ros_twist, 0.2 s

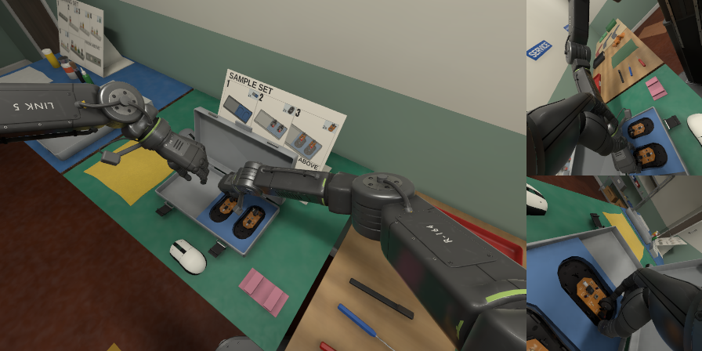R 550 98 30, 15 -10 -98, 51 86 -1, 24, tips 12 11 104, 13 57 105, 5 37 62, -8 34 56, -17 33 50. L 450 152 253, 11 -4 -99, 30 96 0, 12, tips 13 -22 105, 13 -57 105, 5 -36 62, -8 -33 56, -18 -33 50. Base. Head 0 52. Camera 127 2 682, 61 0 -79, 0 -100 0

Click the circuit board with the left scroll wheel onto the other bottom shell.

right_twist: {linear: {x: 0.000, y: 0.000, z: 0.000}, angular: {x: 0.00, y: 0.00, z: 0.00}}
right_gripper: {position: 0.008}
right_thumb: {thumb_x: 0.005, thumb_y: 0.014, thumb_z: -0.005}
right_index: {index_x: 0.005, index_y: -0.014, index_z: -0.005}
right_middle: {middle_x: 0.005, middle_y: 0.000, middle_z: -0.005}
right_ring: {ring_x: 0.000, ring_y: 0.000, ring_z: -0.005}
right_little: {little_x: 0.003, little_y: 0.000, little_z: -0.007}
left_twist: {linear: {x: 0.000, y: 0.000, z: 0.000}, angular: {x: 0.00, y: 0.00, z: 0.00}}
left_gripper: {position: 0.012}
left_thumb: {thumb_x: 0.000, thumb_y: 0.000, thumb_z: 0.000}
left_index: {index_x: 0.000, index_y: 0.000, index_z: 0.000}
left_middle: {middle_x: 0.000, middle_y: 0.000, middle_z: 0.000}
left_ring: {ring_x: 0.000, ring_y: 0.000, ring_z: 0.000}
left_little: {little_x: 0.000, little_y: 0.000, little_z: 0.000}
cmd_vel: {linear: {x: 0.000, y: 0.000}, angular: {z: 0.00}}
head: {pan: 0.00, tilt: 0.00}
